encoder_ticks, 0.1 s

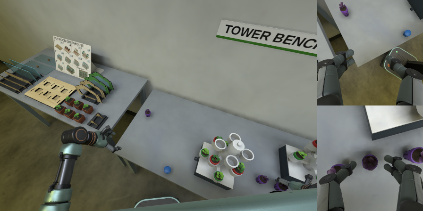R joints -30 50 51 84 -23 82, 178 -707 778, 26 -22 -94, -67 -75 -1, 65, tips 0 -41 145, 12 40 146, -12 41 147. L joints -5 13 103 38 -82 33, 450 199 928, 25 -43 -87, -87 -50 0, 76, tips 0 47 145, 12 -45 147, -12 -46 147. Torso joints 879. Base. Head -5 52. Camera 126 -8 1634, 61 -5 -79, -9 -100 0
1707,2617,2627,3007,1791,2984,65,0,-41,145,12,40,146,-12,41,147,1996,2197,3222,2481,1118,2423,76,0,47,145,12,-45,147,-12,-46,147,879,0,0,2048,1990,2639

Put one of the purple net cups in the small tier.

1790,2572,2525,3042,1782,2864,55,0,-36,145,12,35,146,-12,36,147,1996,2197,3222,2481,1118,2423,76,0,47,145,12,-46,147,-12,-45,146,879,0,0,2048,1990,2640
